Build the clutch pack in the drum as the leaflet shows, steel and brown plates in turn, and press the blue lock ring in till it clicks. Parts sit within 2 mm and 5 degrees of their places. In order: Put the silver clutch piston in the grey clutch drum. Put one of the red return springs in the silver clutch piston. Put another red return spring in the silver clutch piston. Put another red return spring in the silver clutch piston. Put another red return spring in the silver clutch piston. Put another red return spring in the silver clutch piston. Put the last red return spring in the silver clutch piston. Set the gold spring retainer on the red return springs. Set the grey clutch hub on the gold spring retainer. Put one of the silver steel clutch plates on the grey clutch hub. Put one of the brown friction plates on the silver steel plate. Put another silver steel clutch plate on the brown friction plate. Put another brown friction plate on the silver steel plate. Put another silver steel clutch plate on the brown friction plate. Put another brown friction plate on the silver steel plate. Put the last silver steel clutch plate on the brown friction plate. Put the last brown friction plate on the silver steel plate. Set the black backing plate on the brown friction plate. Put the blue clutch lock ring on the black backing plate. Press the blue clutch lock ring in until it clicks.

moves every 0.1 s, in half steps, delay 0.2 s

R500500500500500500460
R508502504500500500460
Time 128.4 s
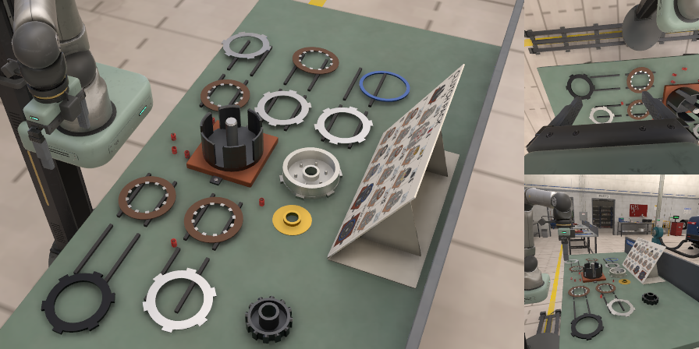C547 R404727478500600500538500592110e384664566

R521508507500500500460
R542516515500500500483
R564524526
R579530531
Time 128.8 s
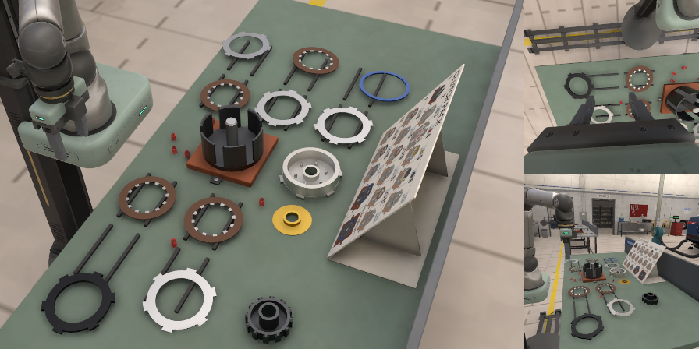C547 R406728478500600500539500592061e384664566

R585532532
R587532532
R586532534
R586534534
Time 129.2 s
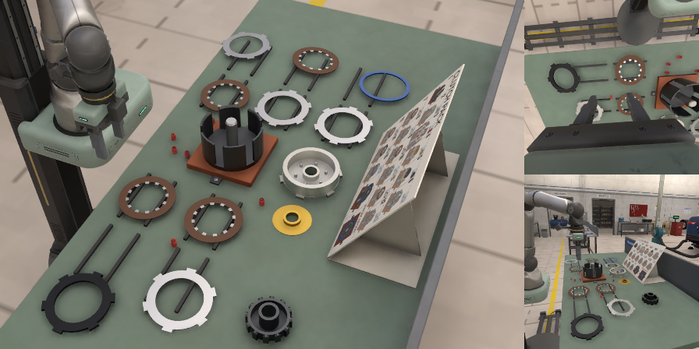C547 R422734484500600500538500592054e387664567

R587532532
R586532531
R585532532
R574526528
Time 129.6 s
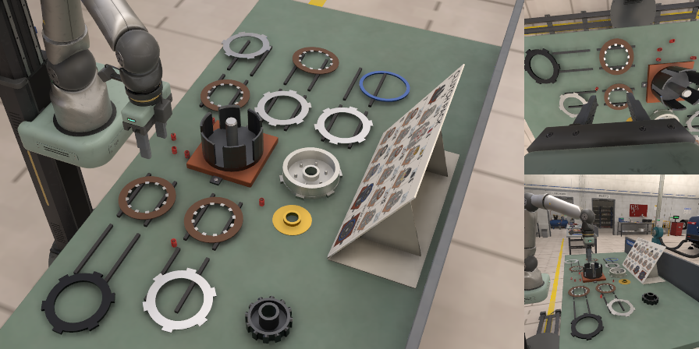C547 R444742493500600500539500592054e392665565

R556520522
R534514514
R519508508
R510504502
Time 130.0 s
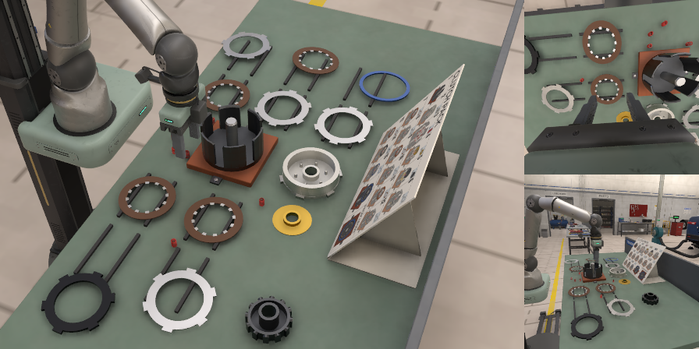C547 R458747498500600500539500592054e399667562

hold
hold
hold
hold
R511506504
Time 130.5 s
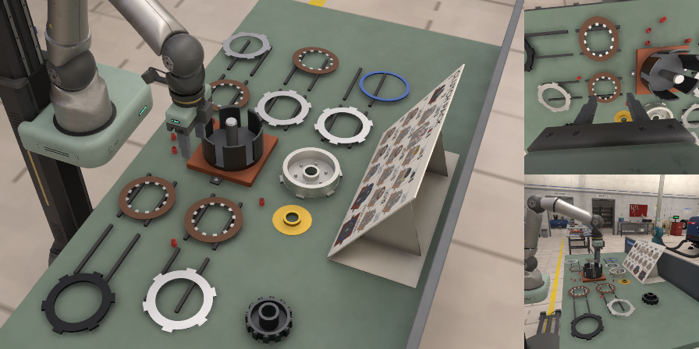C547 R461749499500600500538500592054e400667562

R526514510
R551526518
R570536523
R581542527
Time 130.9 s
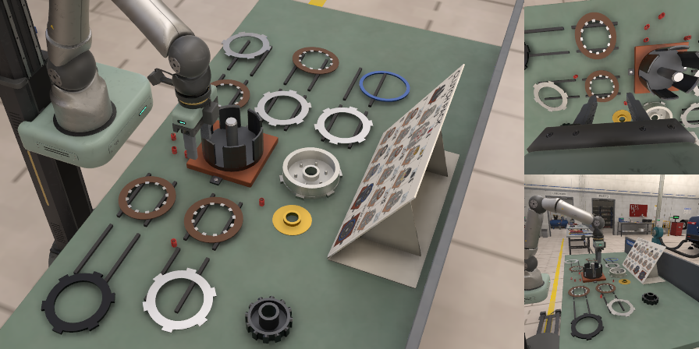C547 R465751500500600500539500592054e402668561

R582542529
R582542529
R584544528
R585544529
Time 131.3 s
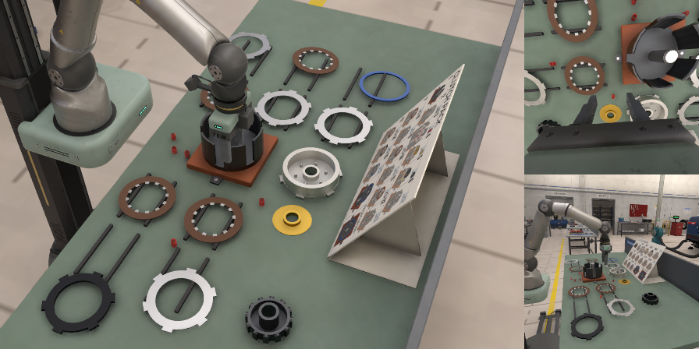C547 R483760506500600500539500592054e412672558

R583544531
R582544529
R582544529
R582542529
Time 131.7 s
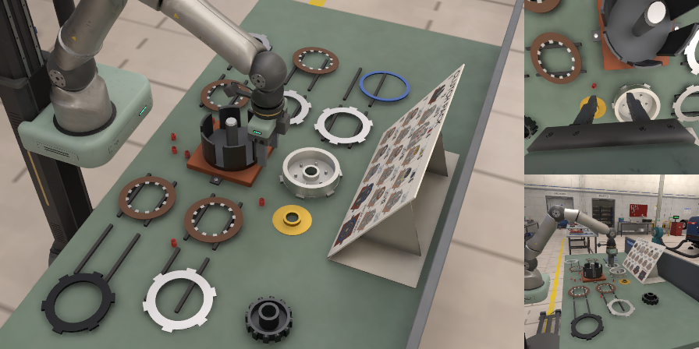C547 R502770513500600500539500592054e426680555

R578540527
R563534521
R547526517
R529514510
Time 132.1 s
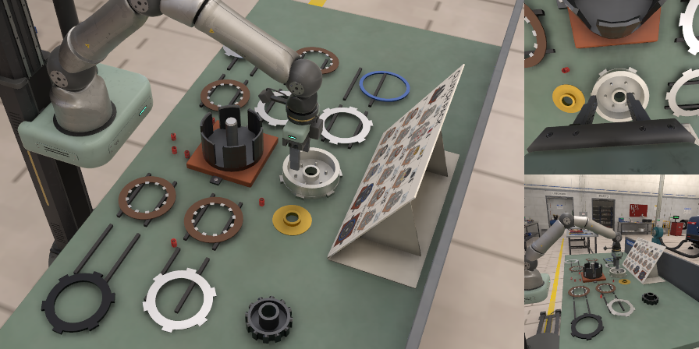C547 R519779519500600500538500592054e440690554

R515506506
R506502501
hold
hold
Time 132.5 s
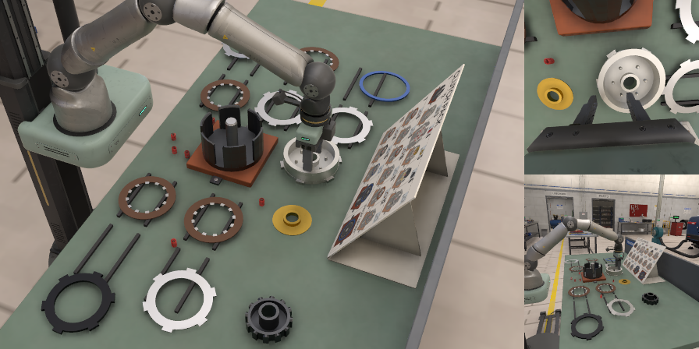C547 R525782521500600500539500592054e445696554

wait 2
R499500506500494500500
R498498514500488500500
R500498526500478500500
R501498533500470500500
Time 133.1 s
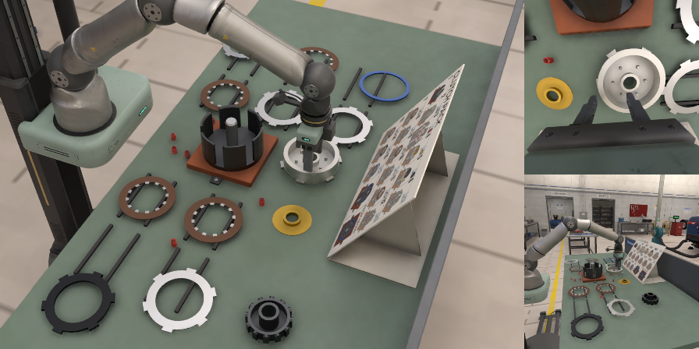C547 R525782521500600500538500593054e445696554

R501502533500466500500
R501508530500464500500
R502516524500464500500
R500522516500468500500
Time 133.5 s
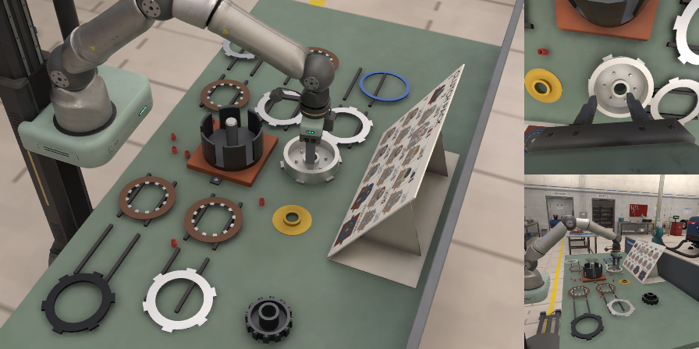C547 R525782527500600500517500599054e444694555

R499528508500474500500
R499532506500482500500
R498532501
R500526500
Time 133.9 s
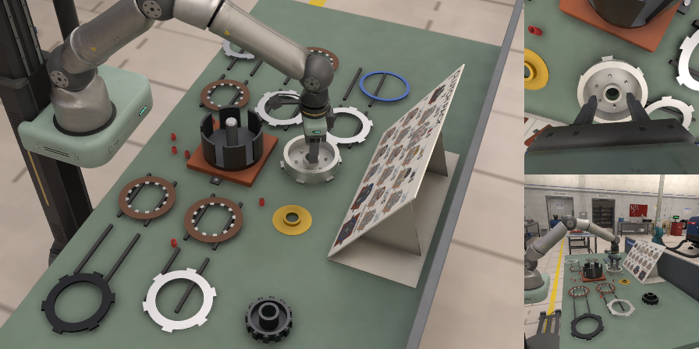C547 R525786531500600500492500600054e445694555

R500518500
R500510500
hold
hold
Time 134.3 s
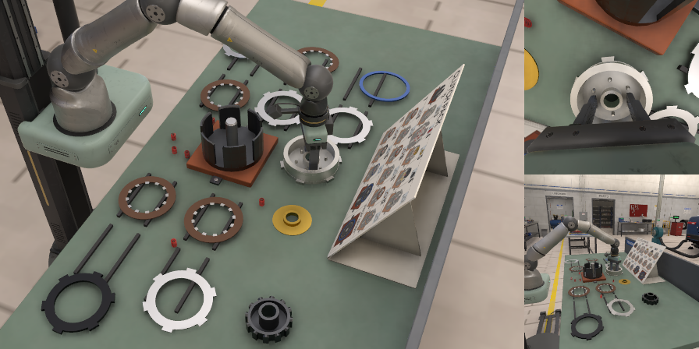C547 R525792532500600500488500599054e446696555

R500500500500500500477
hold
hold
hold
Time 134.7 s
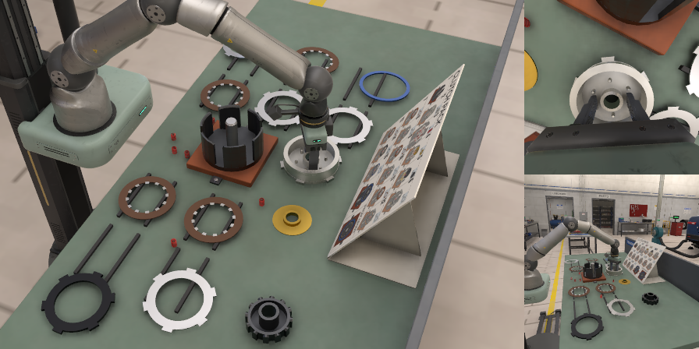C547 R525793532500600500489500599040e446696554

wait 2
R500484500
R497464500
R490438500
R481420502
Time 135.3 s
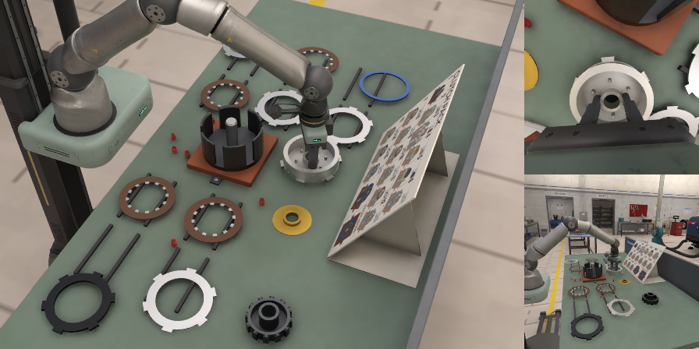C547 R525791532500600500489500599040e446696555

R471406505
R462402507
R445414511
R426434513
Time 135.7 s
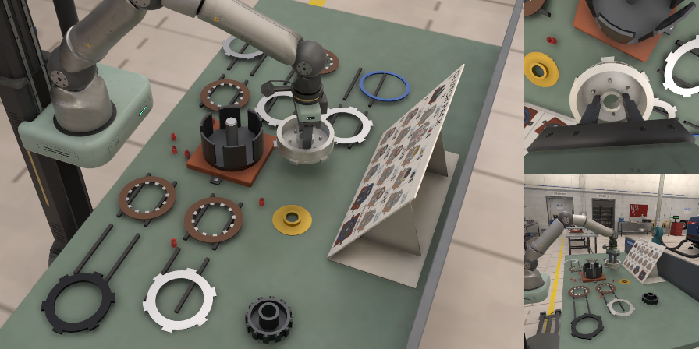C547 R520774532500600500489500599040e439688557

R407456515
R398474517
R396488517
R400494516
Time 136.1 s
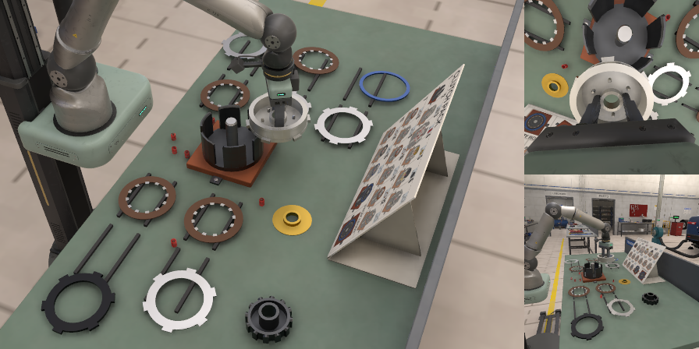C547 R505762535500600500488500599040e423676562

R418498512
R438500512
R459504507
R477504503
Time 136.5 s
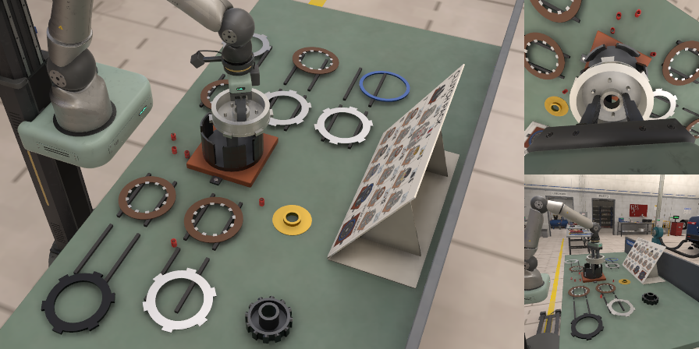C547 R484761539501600500489500599040e405668568

R491502502
hold
R500496500
hold
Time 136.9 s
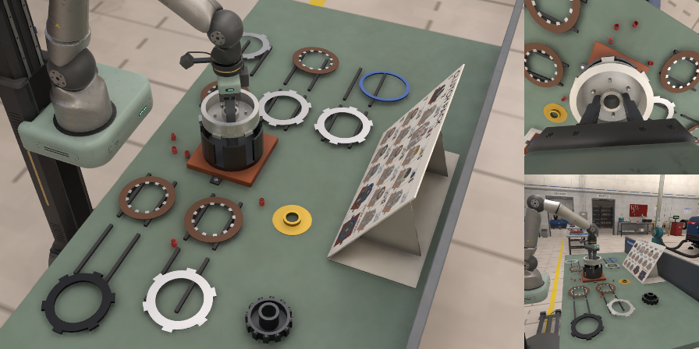C547 R478763540500600500489500599040e401666570

hold
R500502500
R500510500
R500512500
R500512500
R500516500
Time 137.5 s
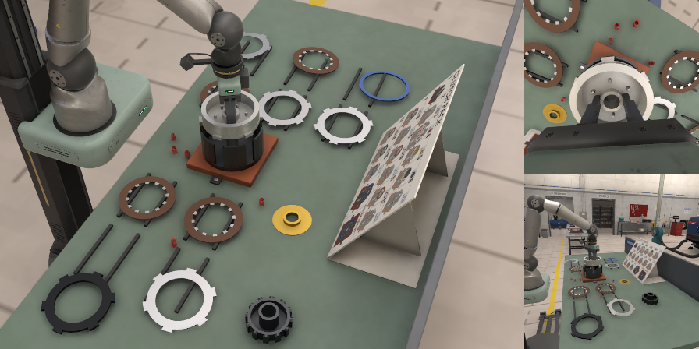C547 R478764540500600500489500599040e402666570

R500522500
R500526500
R500532500
R500540500
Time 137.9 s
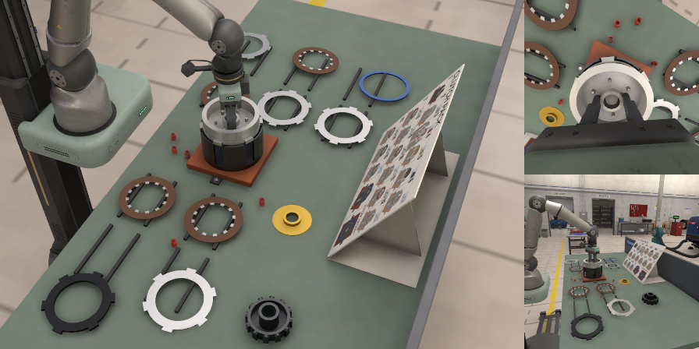C547 R478769540500600500488500599040e404667569

R500544500
R500540500
R500532500
R500522500
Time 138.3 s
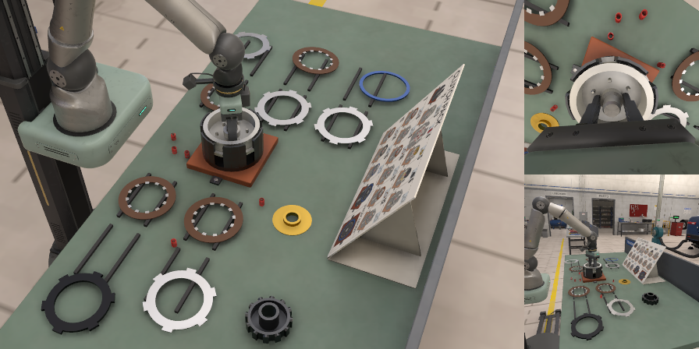C547 R478777540500600500488500599040e408669567

R500514500
R500506500
R500506500500500500510
R500502500500500500508
